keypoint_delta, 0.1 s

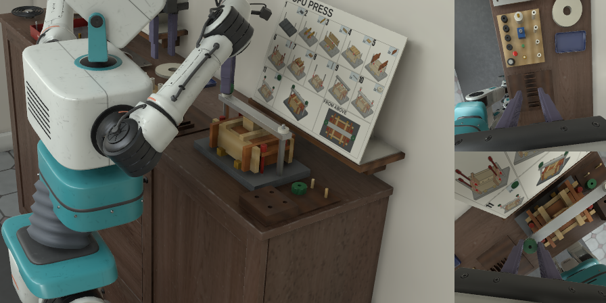R 35 745 1784, 0 100 0, -20 0 -98, 34. L -141 729 1958, 0 100 -1, 83 0 56, 41. Base. Camera 913, 2 46 89, 100 -5 0

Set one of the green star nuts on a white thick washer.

R500501500502500511498500490 L500500500501500500500500500 B500500500
